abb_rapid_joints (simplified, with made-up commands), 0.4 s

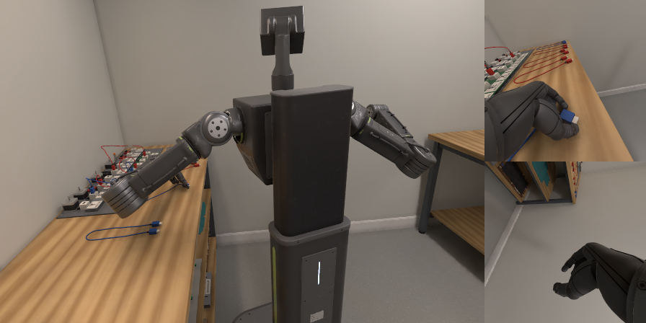R joints -41 42 60 125 70 -57 -64, 359 -529 138, 48 -53 -70, 77 63 5, 13, tips 13 21 104, 13 57 105, 5 37 62, -8 34 55, -18 33 50. L joints -17 61 1 121 64 -45 33, 424 277 12, -1 -48 -88, -100 0 0, 20, tips 13 -16 104, 13 -61 105, 5 -36 61, -8 -34 53, -19 -33 48. Torso joints 686. Base. Camera -719 385 526, 89 -29 -36, -33 -94 -6
T_ROB_R: MoveAbsJ [-40.6,41.9,60.2,125.0,70.5,-57.1,-64.3], v10, fine, tool0;
T_ROB_R: g_MoveTo 13.4;
T_ROB_R: Set_thumb [12.6,21.1,104.5];
T_ROB_R: Set_index [13.1,57.4,105.3];
T_ROB_R: Set_middle [5.3,36.7,62.1];
T_ROB_R: Set_ring [-8.0,33.8,55.2];
T_ROB_R: Set_little [-18.0,33.0,50.0];
T_ROB_L: MoveAbsJ [-16.6,61.3,0.9,120.7,64.2,-45.2,33.1], v10, fine, tool0;
T_ROB_L: g_MoveTo 19.8;
T_ROB_L: Set_thumb [13.4,-16.3,104.3];
T_ROB_L: Set_index [12.8,-61.2,105.0];
T_ROB_L: Set_middle [5.2,-36.2,60.7];
T_ROB_L: Set_ring [-8.4,-33.6,53.4];
T_ROB_L: Set_little [-18.5,-33.2,47.6];
Set_torso [685.5];
Set_base [0.0,0.0,0.0];

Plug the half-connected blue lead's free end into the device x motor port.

T_ROB_R: g_MoveTo 13.3;
T_ROB_R: Set_thumb [13.1,20.5,104.5];
T_ROB_R: Set_index [13.1,57.3,105.3];
T_ROB_R: Set_middle [5.3,37.0,62.2];
T_ROB_R: Set_ring [-8.1,33.8,55.3];
T_ROB_R: Set_little [-17.6,33.3,49.4];
T_ROB_L: MoveAbsJ [-20.2,65.1,8.1,122.0,70.1,-46.4,32.3], v80, fine, tool0;
T_ROB_L: g_MoveTo 2.8;
T_ROB_L: Set_thumb [13.4,-28.3,102.3];
T_ROB_L: Set_index [13.9,-51.3,103.0];
T_ROB_L: Set_middle [5.2,-36.5,58.5];
T_ROB_L: Set_ring [-8.4,-33.4,51.9];
T_ROB_L: Set_little [-17.3,-33.2,46.6];
Set_base [0.2,-0.2,0.0];
